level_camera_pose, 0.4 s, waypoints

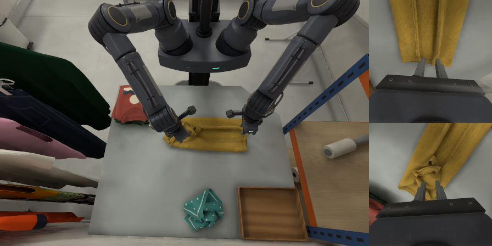R -19 738 305, 25 95 20, 58 1 -81, 24. L 245 768 328, 0 100 0, 9 0 100, 25. Base. Camera 817, -2 91 42, 100 2 0
R495685326525595520558501419024 L561692332500600500509500600025 B500500500

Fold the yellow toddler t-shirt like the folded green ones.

R493695324526594522565500424024
